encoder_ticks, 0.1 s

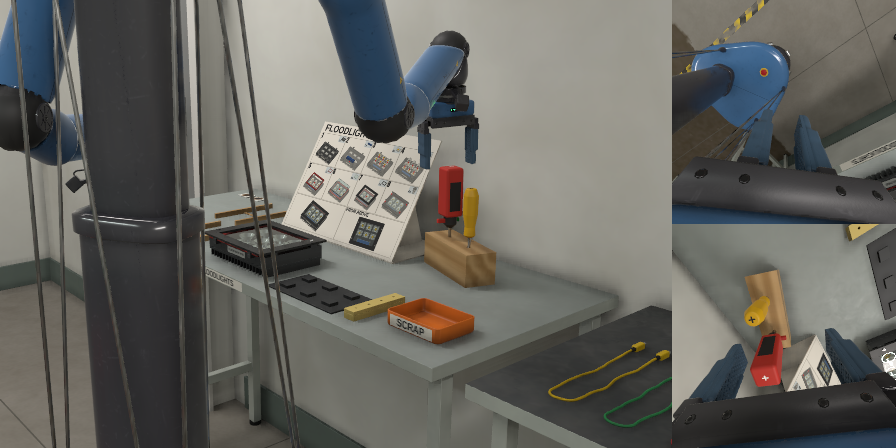R joints 7 24 89 -1 -111 -48, 576 -281 255, 6 -2 -100, -65 76 -5, 94. L joints 9 -43 127 0 -84 -84, 169 230 116, 0 0 -100, 97 25 0, 28. Torso joints 834. Base. Camera -1061 -647 557, 91 34 -26, 35 -94 0
2130,2327,3063,2042,790,1499,94,2146,1558,3496,2047,1088,1093,28,834,0,0,2048

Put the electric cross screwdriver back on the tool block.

2133,2321,3070,2044,788,1498,94,2146,1559,3495,2047,1088,1093,28,834,0,0,2048
